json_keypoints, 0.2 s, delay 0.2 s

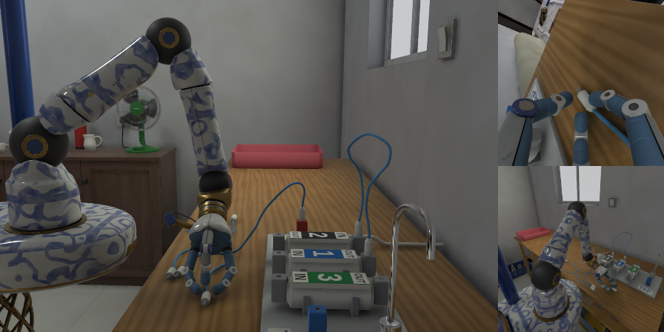R 418 -116 29, 4 -83 -56, -1 56 -83, 23, tips 0 -20 147, 17 10 146, -17 10 147. Base. Camera 548 -875 384, -7 98 -17, 100 7 -1
{"arm": {"points": [413.4, -16.4, 96.1, 418.5, -127.8, 46.9, 417.9, -103.7, 11.1], "thumb": [0.0, -19.8, 146.9], "index": [16.6, 10.1, 146.4], "middle": [-16.8, 9.9, 146.5]}, "base": [0.0, 0.0, 0.000]}

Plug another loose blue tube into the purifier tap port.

{"arm": {"points": [412.3, -20.8, 82.7, 418.2, -132.0, 33.0, 417.5, -107.8, -2.6], "index": [16.7, 10.2, 146.4], "middle": [-17.0, 10.0, 146.6]}, "base": [0.0, -0.1, 0.000]}
